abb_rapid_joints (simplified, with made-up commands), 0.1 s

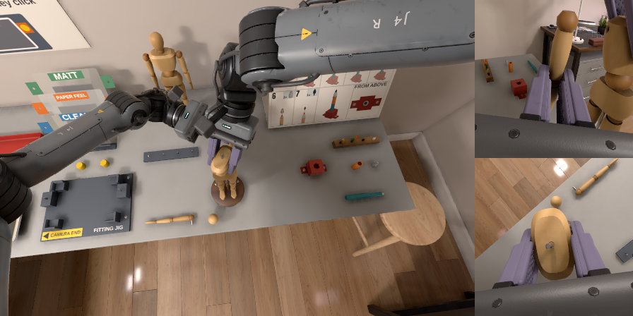R joints 122 13 -127 101 -35 52 -141, 392 8 1058, -44 26 -86, 51 86 0, 38. L joints 73 29 -99 73 -18 73 -134, 479 -10 1013, -49 -87 -4, -87 49 -8, 13. Torso joints 424. Base. Camera 216 -6 1531, 36 -4 -93, -11 -99 0
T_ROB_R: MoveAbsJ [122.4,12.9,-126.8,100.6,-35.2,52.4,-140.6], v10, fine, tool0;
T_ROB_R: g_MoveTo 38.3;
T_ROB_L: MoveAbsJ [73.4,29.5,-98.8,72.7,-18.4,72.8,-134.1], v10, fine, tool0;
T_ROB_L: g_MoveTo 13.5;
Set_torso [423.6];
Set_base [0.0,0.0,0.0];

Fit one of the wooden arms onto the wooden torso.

T_ROB_R: g_MoveTo 1.4;
T_ROB_L: MoveAbsJ [73.1,29.6,-98.7,73.5,-18.3,72.0,-134.0], v40, fine, tool0;
T_ROB_L: g_MoveTo 0.0;
Set_base [0.2,0.0,0.0];
